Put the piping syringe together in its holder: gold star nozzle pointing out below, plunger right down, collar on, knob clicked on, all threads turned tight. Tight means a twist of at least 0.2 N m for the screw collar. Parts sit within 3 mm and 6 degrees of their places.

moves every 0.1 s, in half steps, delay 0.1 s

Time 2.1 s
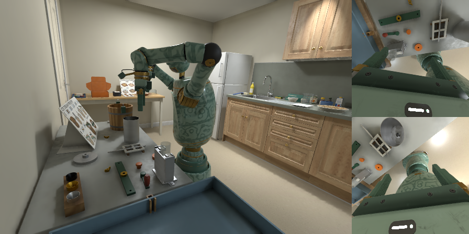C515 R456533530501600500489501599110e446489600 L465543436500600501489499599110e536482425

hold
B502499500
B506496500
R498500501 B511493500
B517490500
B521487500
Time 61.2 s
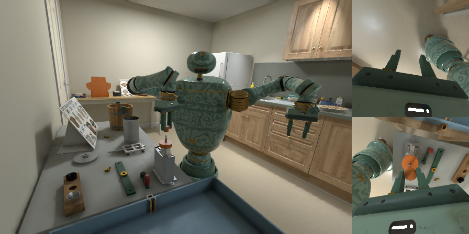C515 R495561418500600500440500420030e449522471 L646567430500600500409500541050e663509500

R501512502
R502524504
R502526504
R501520502
R500516500
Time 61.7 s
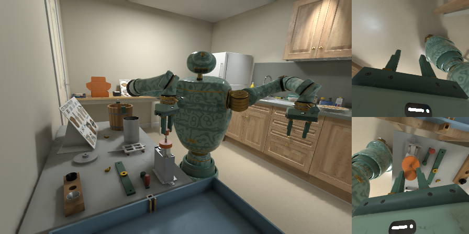C515 R495565419500600500440500420030e448524471 L646567430500600500409500541050e663509500

R500516500
R500514500
R499512503
R499512503
R500514500
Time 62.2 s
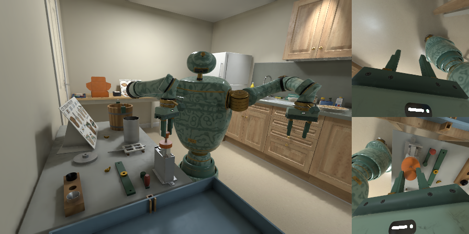C515 R495568419500600500440500420030e448527471 L646567430500600500409500541050e663509500

R500514500
hold
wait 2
R500504500
R500494500
R501486502
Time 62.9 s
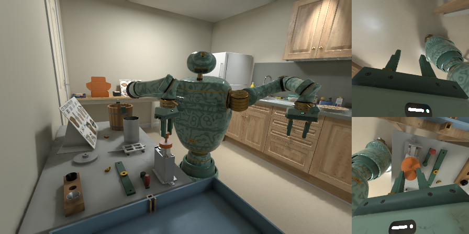C515 R495568419500600500440500420030e448527471 L646567430500600500409500541050e663509500

R501480502
R501484502
hold
hold
hold
R498504501
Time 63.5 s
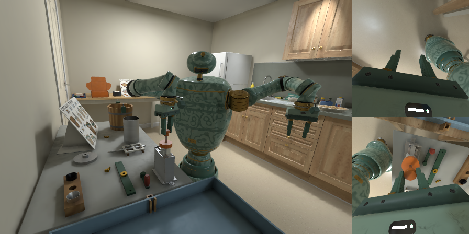C515 R495565419500600500440500420030e448525471 L646567430500600500409500541050e663509500

R498510501
R500514500
R501514502
hold
hold
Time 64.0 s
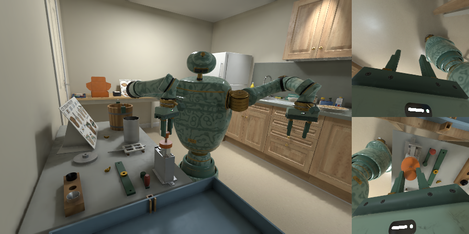C515 R495568419500600500440500420030e448527471 L646567430500600500409500541050e663509500

hold
hold
R500502500500500500522
hold
hold
hold
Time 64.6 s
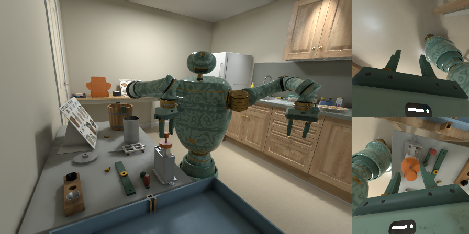C515 R495568419500600500440500420052e448527471 L646567430500600500409500541050e663509500

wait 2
R498478501
R499454503
R504432507e506462503
R508426514
R509432520
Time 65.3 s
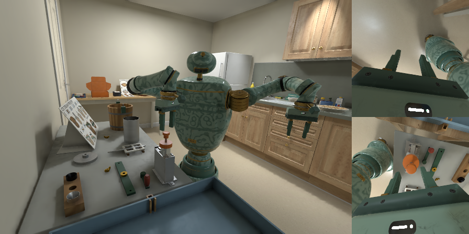C515 R495558420500600500440500420052e448522472 L646567430500600500409500541050e663509500

R510444524
R510460519
R507476512
R504490507
hold
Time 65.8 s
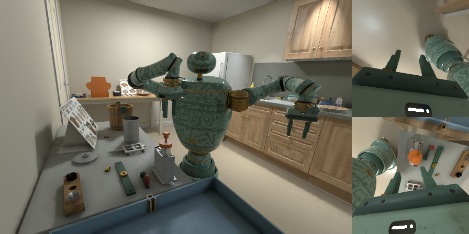C515 R498547424500600500440500420052e449513473 L646567430500600500409500541050e663509500

hold
hold
hold
hold
hold
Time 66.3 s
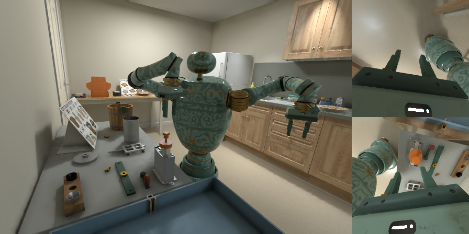C515 R498547424500600500440500420052e449513473 L646567430500600500409500541050e663509500

hold
hold
hold
hold
hold
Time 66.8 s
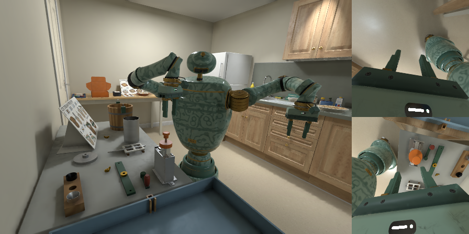C515 R498547424500600500440500420052e449513473 L646567430500600500409500541050e663509500

done
